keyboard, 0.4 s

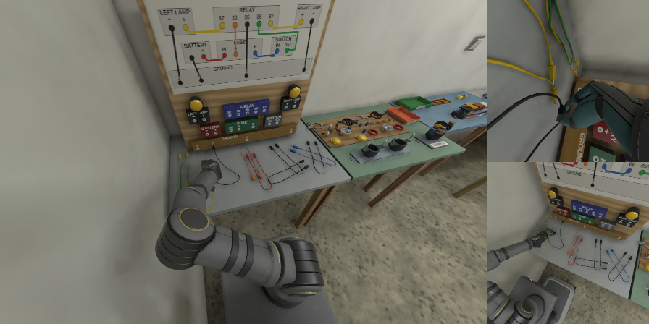R -146 623 536, 34 72 60, -87 0 49, 1, tips 13 29 104, 13 50 105, 6 37 56. Base. Head -15 48. Camera 669, 0 74 67, 100 0 0

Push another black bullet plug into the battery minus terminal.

> a7 r44 w20 k1 q15 x1
